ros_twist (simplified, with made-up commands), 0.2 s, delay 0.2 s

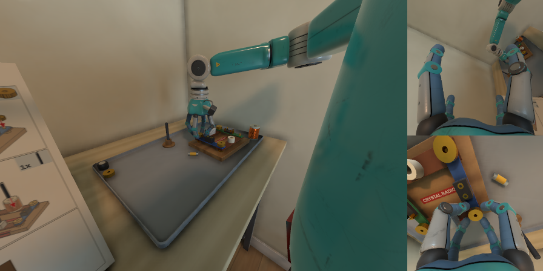R 431 -422 56, 1 0 -100, 94 34 1, 31, tips 0 -22 123, 22 0 123, 0 22 123, -22 0 123. L 339 -20 424, 28 -96 -7, -92 -25 -29, 126, tips 0 73 123, 73 0 123, 0 -73 123, -73 0 123. Base. Head -51 24. Camera 135 -72 251, 57 -71 -41, -78 -62 0

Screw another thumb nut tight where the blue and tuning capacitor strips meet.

right_twist: {linear: {x: 0.000, y: 0.000, z: 0.000}, angular: {x: 0.00, y: 0.00, z: 0.00}}
right_gripper: {position: 0.020}
right_thumb: {thumb_x: 0.000, thumb_y: 0.007, thumb_z: 0.000}
right_index: {index_x: -0.005, index_y: 0.000, index_z: 0.000}
right_middle: {middle_x: 0.000, middle_y: 0.000, middle_z: 0.000}
right_ring: {ring_x: 0.009, ring_y: 0.000, ring_z: 0.000}
left_twist: {linear: {x: 0.000, y: 0.000, z: 0.000}, angular: {x: 0.00, y: 0.00, z: 0.00}}
left_gripper: {position: 0.126}
left_thumb: {thumb_x: 0.000, thumb_y: 0.000, thumb_z: 0.000}
left_index: {index_x: 0.000, index_y: 0.000, index_z: 0.000}
left_middle: {middle_x: 0.000, middle_y: 0.000, middle_z: 0.000}
left_ring: {ring_x: 0.000, ring_y: 0.000, ring_z: 0.000}
cmd_vel: {linear: {x: 0.000, y: 0.000}, angular: {z: 0.00}}
head: {pan: 0.00, tilt: 0.00}
